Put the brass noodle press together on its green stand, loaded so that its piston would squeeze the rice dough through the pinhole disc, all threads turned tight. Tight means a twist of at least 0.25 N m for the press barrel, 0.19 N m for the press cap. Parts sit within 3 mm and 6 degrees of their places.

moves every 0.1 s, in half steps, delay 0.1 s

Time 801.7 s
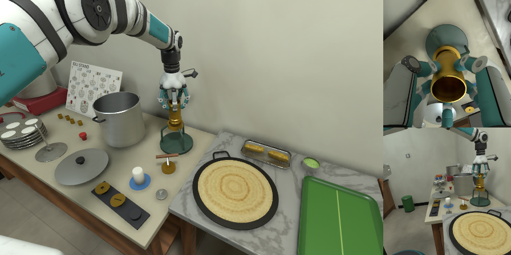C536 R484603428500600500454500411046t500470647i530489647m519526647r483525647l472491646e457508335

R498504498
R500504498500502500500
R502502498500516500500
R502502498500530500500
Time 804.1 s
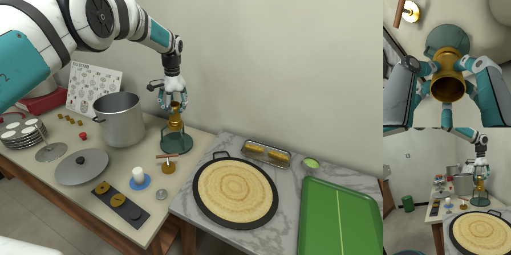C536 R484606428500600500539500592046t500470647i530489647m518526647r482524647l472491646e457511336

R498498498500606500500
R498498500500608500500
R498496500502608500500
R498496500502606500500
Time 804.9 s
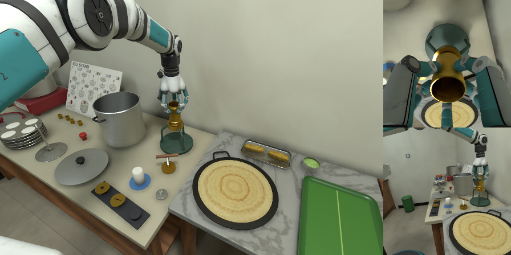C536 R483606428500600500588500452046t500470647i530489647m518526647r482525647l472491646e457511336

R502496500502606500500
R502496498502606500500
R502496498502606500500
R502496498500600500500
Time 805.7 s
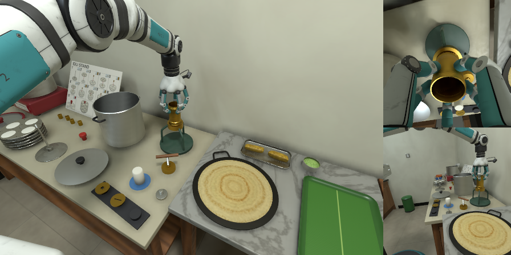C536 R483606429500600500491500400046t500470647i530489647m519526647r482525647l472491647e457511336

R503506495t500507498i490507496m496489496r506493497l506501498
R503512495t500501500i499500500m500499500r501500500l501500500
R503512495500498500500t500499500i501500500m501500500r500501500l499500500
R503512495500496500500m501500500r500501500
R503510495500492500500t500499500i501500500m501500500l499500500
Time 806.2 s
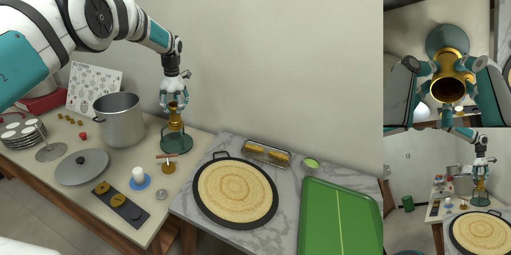C536 R483607429500600500492500400049t500468647i531488647m519527647r481526647l470491647e457511336

R501502496500480500500i501500500m501501500r500500499
R501498496500446500500t500495500i505499500m503504500r497504500l496499500
R501498496500412500500t500494499m503504499r496505499l494498499
R502498498500394500500i503500500m502502499l494498499
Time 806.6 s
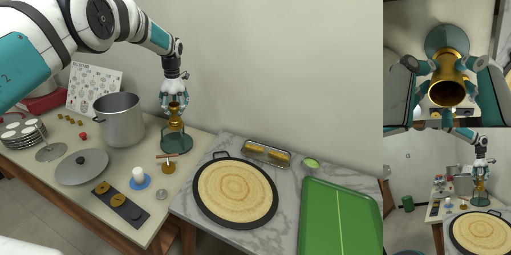C536 R484608429500600500520500402055t500465647i534488647m521529647r480528647l467490647e457511336

R500498498500392500500t500498500r499502500l497499500
R500498498500392500500
R500498498500392500500t500501500r500499500l501500500
R502498498500392500500
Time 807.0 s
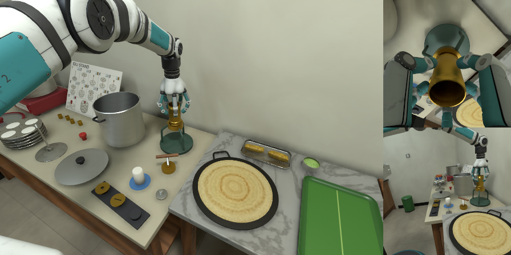C536 R484608429500600500584500446060t500462647i536488647m522530646r478531647l463488647e457512336

R501498496500392500500r500499500
R501498496500392500500
R500498498500392500500
R500498498500392500500
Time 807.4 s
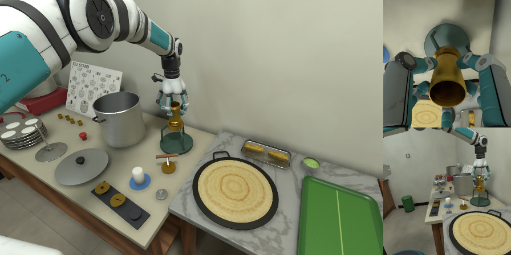C536 R484608428501600500597499522060t500462646i536488647m522530646r477530647l464488647e457511336

R502498498500392500500
R502496498500392500500
R502496498498392500500
R499498496498392500500
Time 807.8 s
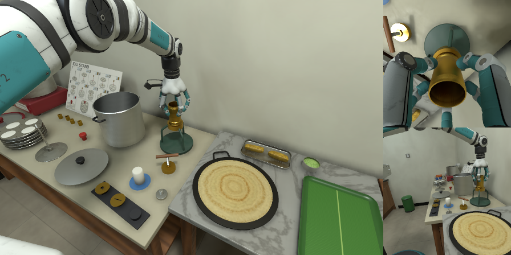C536 R484608429500600500552499585059t500462646i536488647m522530646r478530647l464488647e457511336

R499500496500392500500
R500498498500392500500
R502496498500392500500
R502498498500392500500
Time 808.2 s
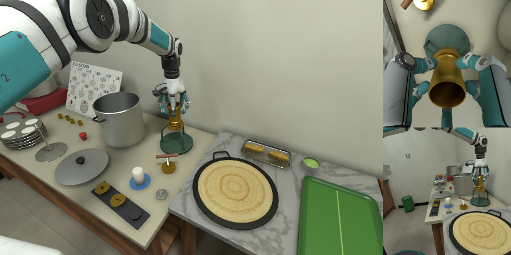C536 R484608429500600500475500597059t500462646i536488647m522530646r478530647l464488647e457511336

R502498498500392500500
R500498498500392500500
R499498496500392500500
R501498496500392500500
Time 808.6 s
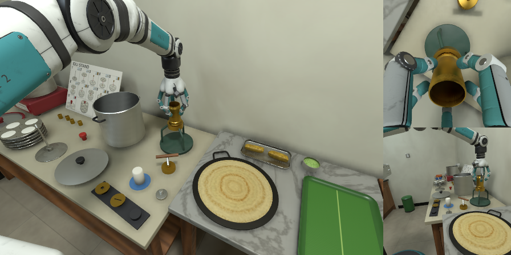C536 R484608429500600500419500558059t500462646i536488647m522530646r478530647l464488647e457511336

R502498498500392500500
R502498498500394500500
R500498498500394500500
R500498498500392500500
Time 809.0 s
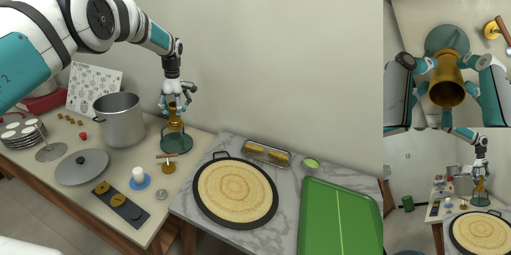C536 R484608429500600500401500483059t500462646i536488647m522530646r478530647l464488647e457512336

R500498498500398500500
R501498496500436500500
R501498496500476500500
hold
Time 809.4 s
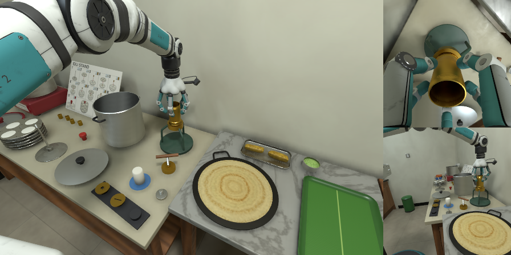C536 R484608428500600500434500425059t500462646i536488647m522530646r478530647l464488647e457512336

hold
R502500498t500501500i497501500m499499500r502499500l502500500
R502502498500504500500t500505500i494502500m497496500r504496500l505502500
R502502498500508500500t500508500i491503500m495493500r505493500l508503500
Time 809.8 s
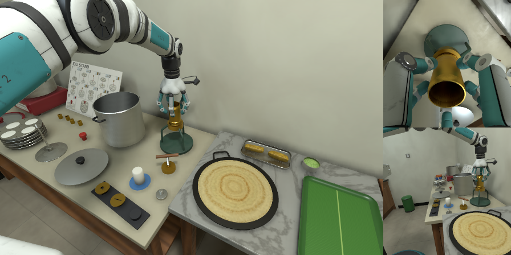C536 R484609429500600500434500425057t500464646i534489647m521529646r479529647l466489647e457512336

R500500498500518500500t500510500i494502500m494491500r506491500l510503500
R500498498502552500500t500505500i494502499m497496500r500499500l505502500
R500498498502588500500t500502498i494502497m497497498r503495497l504501498
R502500498500606500500t500507496i487505494m493492495r506489494l510503495
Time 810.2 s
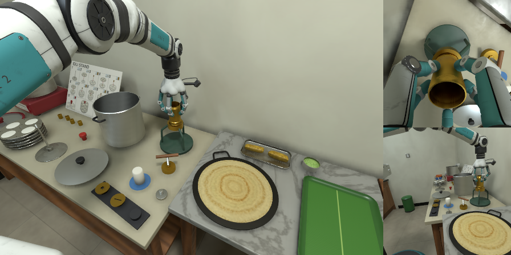C536 R484609429500600500411500454049t500468647i530490648m519526647r481527647l469491648e457512336

R502498498500608500500t500511495i482506492m489487492r510484492l517504492
R502496498500608500500t500512495i482507491m489487492r510484492l517505492
R502496498502608500500
R502496498502610500500
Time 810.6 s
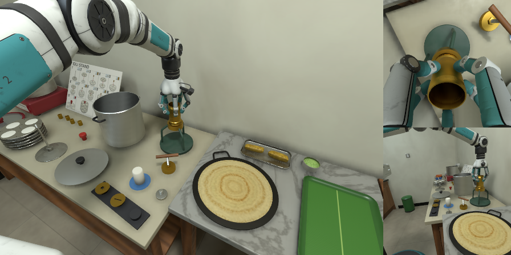C536 R484609429500600500405500531046t500469646i529491647m519525646r482526646l470491646e457512336

R500496498500610500500i483506492
R502496498500608500500
R502496498500608500500
R502496498502608500500
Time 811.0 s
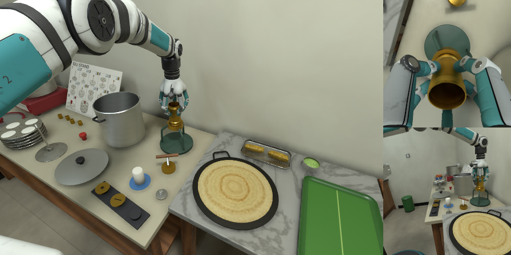C536 R484609429500600500456500590046t500469646i529491647m518525646r481526646l470490646e457512336

R502494498502608500500
R502494498500608500500
R502494498500610500500
R502494498502610500500
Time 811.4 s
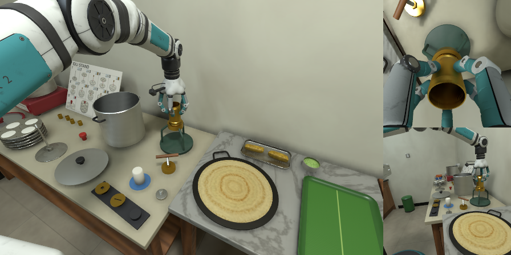C536 R484609429500600499534500594046t500469646i529490647m518525646r482526646l470490646e457512336

R502494498502608500500
R502494498500608500500
R502494498500608500500
R502494498502608500500
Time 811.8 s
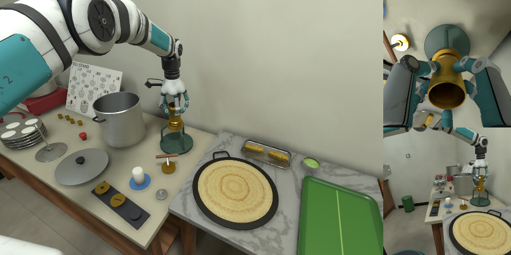C536 R484609429500600499587500550046t500469646i529490647m518525646r481526646l470490646e457512336

R501494496502610500500
R501494496500610500500
R501494496500608500500
R501494496500608500500
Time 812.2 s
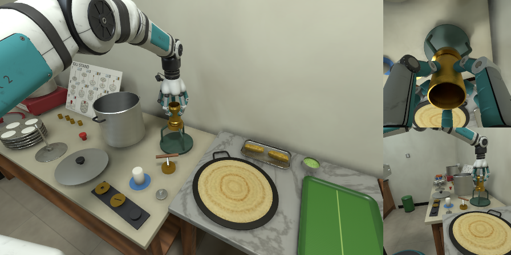C536 R484609429500600500593500463046t500469646i529490647m518525646r481526646l470490646e457512336

R501494496500608500500
R501494496500608500500
R501494496500608500500
R501494496500610500500
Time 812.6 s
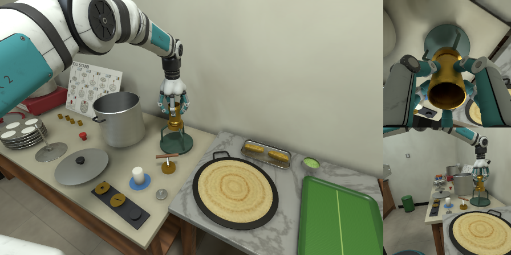C536 R484609429500600500539500408046t500469646i529490647m518525646r481526646l470490646e457512336

R499494496500602500500
R499494496500564500500
R500494498500524500500
hold
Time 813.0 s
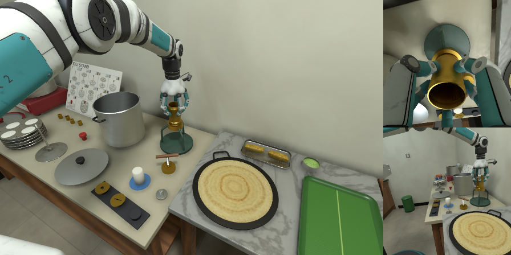C536 R484609429500600500491500400046t500469646i529491647m518525646r481526646l470490646e457512336

hold
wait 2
R499492496m489488493r511486492
R500490498
hold
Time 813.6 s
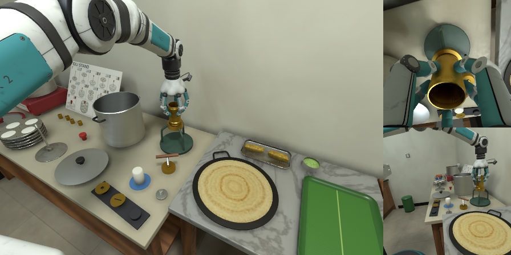C536 R484609429500600500491500400046t500469646i529491647m518525646r482526646l470490646e457512336

hold
Rt500508497i487505495m492491496r508489495l513504495
Rt500503499i495502499m497497499r503496499l504501499
R499490496500498500500t500499500i501500500m500500499r500501500l499500500
R499490496500496500500m500500499
R499494496500492500500i500500499m500500499r500500499
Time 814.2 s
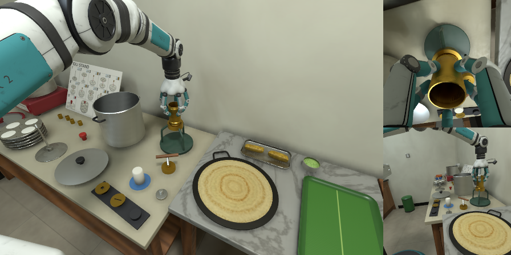C536 R484609429500600500492500400050t500468646i530490648m519526647r481527647l469490647e457511336

R499498496500480500500t500499500i500500499m500501500r499500500l499500500
R502500498500446500500t500497500i502499500m501502500r498502500l497499500
R502500498500412500500t500495500i504498500m503503500r497503500l495498500
R501500496500396500500t500497500r498503500l497499500
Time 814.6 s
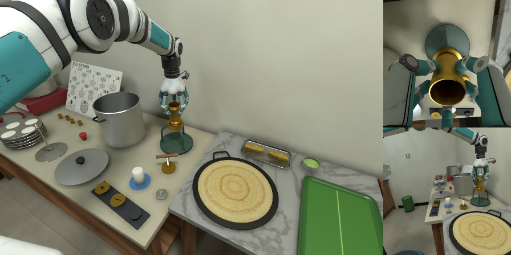C536 R484608429500600500520500402053t500466646i532490647m520528646r480528647l467489647e457512336

R499500496500392500500i503499500m501501500
R499498496500392500500t500499500m500501500
R502498498500392500500
R502498498500392500500
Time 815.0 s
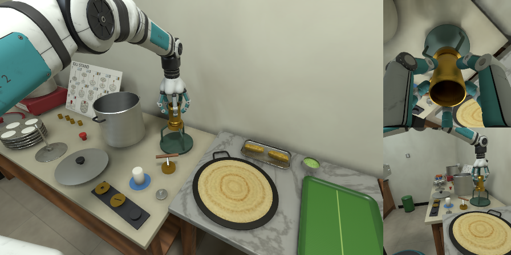C536 R483608429500600500584500446058t500463646i535489647m522530646r478531647l465489647e457512336

R502498498500392500500
R501498496500392500500m501500500
R501498496500392500500
R502498498500392500500
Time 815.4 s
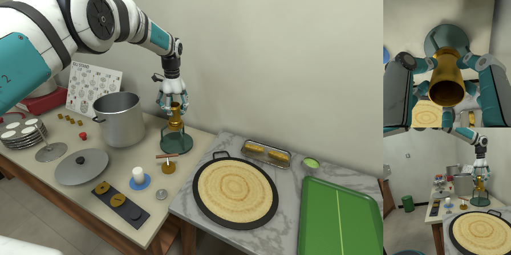C536 R484608429500600500599500512059t500463646i536489647m522530646r478531647l465489647e457512336

R500496498500392500500
R500498498500392500500
R500498498500392500500
R502498498500392500500
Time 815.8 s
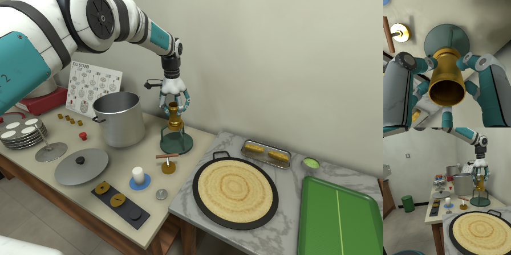C536 R484608429500600500561500580059t500463646i536489647m522530646r478531647l465489647e457511336

R501496496500392500500
R501498496500392500500
R500498498500392500500
R500498498500392500500
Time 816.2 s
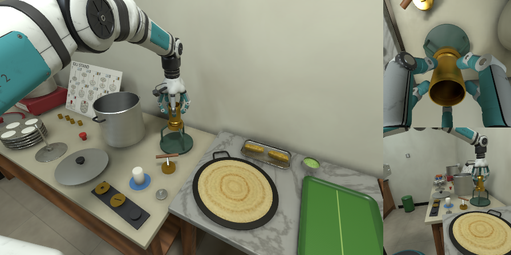C536 R484608429500600500476500597059t500463646i536489647m522530646r478531647l465489647e457512336

R500498498500392500500
R502498498500392500500
R502498498500392500500
R501498496500392500500
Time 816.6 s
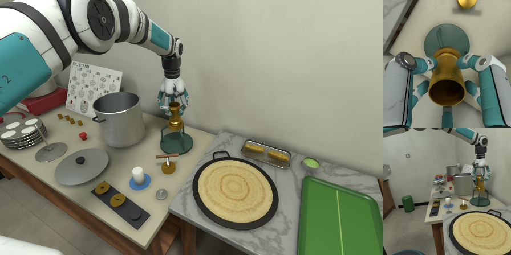C536 R484608429500600500414500550059t500463646i536489647m522530646r478531647l465489647e457512336

R499498496500392500500
R500498498500392500500
R500498498502392500500
R502498498502392500500
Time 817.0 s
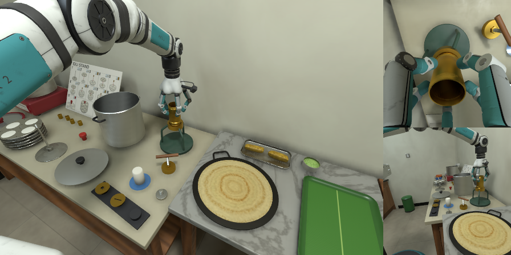C536 R484609429500600500404500473059t500463646i536489647m522530646r478531647l465489647e457512336

R501496496500400500500
R501498496500436500500
hold
hold
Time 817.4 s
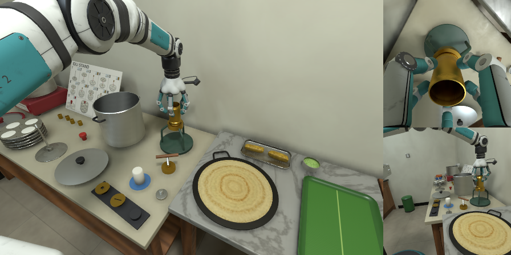C536 R484609429500600500434500425059t500463646i536489647m522530646r478531647l465489647e457512336

hold
R502496498500500500500
R502498498t500501500i497501499m499499500r501498499l502501499
R502502498500502500500t500505500i494502499m497497500r503495499l505502499
